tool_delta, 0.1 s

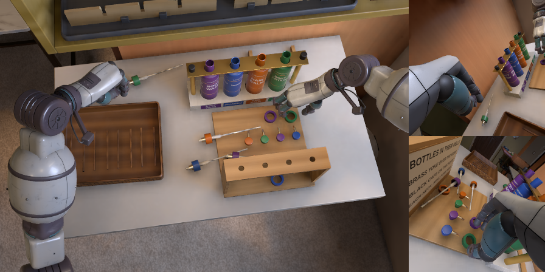R 276 1124 483, -3 100 0, -100 -3 -1, 46, tips 22 25 153, 30 92 154, 6 91 154. L -217 926 455, 17 95 26, -54 31 -78, 0, tips 14 -60 147, 28 -56 151, 9 -55 81. Base. Camera 1195, 0 94 34, 100 0 0

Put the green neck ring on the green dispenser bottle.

R500500501500500500501t500500500i500500500m500500500 L500500500500500500501t506508503i500493503m500500497 B500500500
